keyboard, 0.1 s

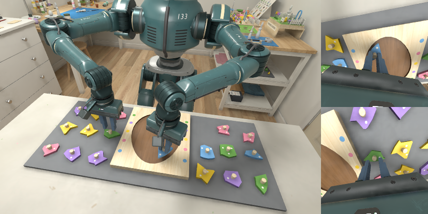R -174 473 437, -1 100 1, -98 -1 20, 24. L 30 455 333, -1 100 0, -86 -1 51, 12. Base. Camera 529, 2 65 76, 100 -4 0

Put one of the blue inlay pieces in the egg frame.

L> f2 x12
